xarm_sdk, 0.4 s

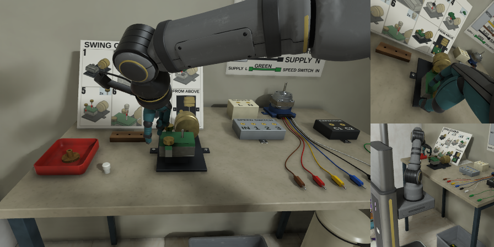R 395 351 949, 4 16 -99, 88 -48 -4, 21, tips 12 16 104, 13 62 105, 5 36 62. Base. Camera -33 319 1179, 90 -8 -42, -7 -100 4
arm.set_servo_cartesian([394.9, 351.1, 949.0, -177.5, -9.2, 61.0])
arm.set_gripper_position(217)
arm.move_thumb(12.4, 16.1, 104.2)
arm.move_index(12.7, 62.3, 105.5)
arm.move_middle(5.0, 36.4, 62.1)
base.move(0.0, 0.0, 0.0)

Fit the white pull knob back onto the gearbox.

arm.set_servo_cartesian([393.7, 410.8, 917.8, -177.9, -28.6, 84.5])
arm.set_gripper_position(222)
arm.move_thumb(12.2, 16.0, 105.0)
arm.move_index(12.6, 62.0, 105.5)
arm.move_middle(4.8, 36.4, 61.5)
